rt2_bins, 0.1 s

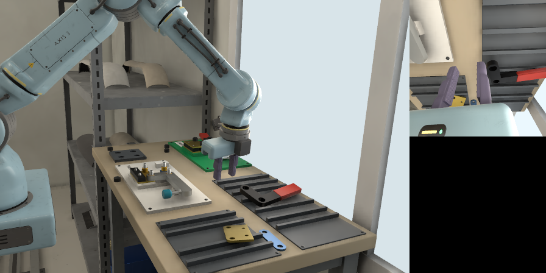R 575 -156 61, 2 16 -99, 98 18 5, 33. Base. Camera 160 -897 352, 41 88 -24, 91 -42 3

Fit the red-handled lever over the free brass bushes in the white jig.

0 140 117 125 133 128 135 139 128 128 128
